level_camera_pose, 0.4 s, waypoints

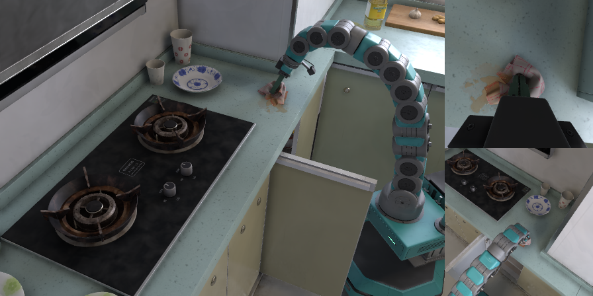R 209 964 1502, -35 93 14, 38 1 92, 2. Camera 1782, 1 64 77, 100 -1 0
R552741626465593514538501592002

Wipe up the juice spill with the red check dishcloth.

R564741622465593514538501592000
